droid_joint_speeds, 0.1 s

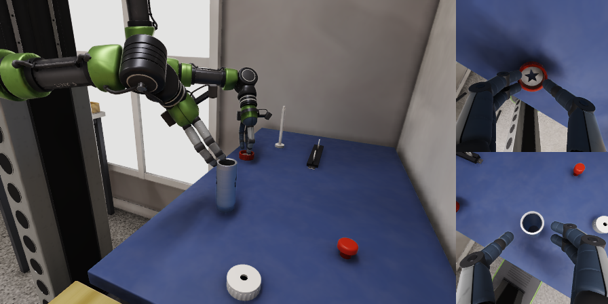R joints -23 -8 105 47 -77 63, 450 38 153, 47 32 -82, 57 -82 0, 60, tips 0 -39 145, 12 38 147, -12 38 147. L joints 39 -4 90 40 -87 84, 396 383 41, 1 0 -100, 60 -80 1, 33, tips 0 26 145, 12 -24 146, -12 -24 146. Torso joints 816. Base. Camera 715 -444 366, -40 84 -37, 90 44 4

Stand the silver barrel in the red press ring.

[0.00, 0.00, 0.00, 0.00, 0.00, 0.00, 0.52, 0.000, 0.000, 0.000, 0.000, 0.000, 0.000, 0.000, 0.000, 0.000, 0.18, 0.00, 0.45, 0.03, -0.10, -0.13, 0.73, 0.000, 0.000, 0.000, 0.000, 0.000, 0.000, 0.000, 0.000, 0.000, 0.000, 0.000, 0.000, 0.00]
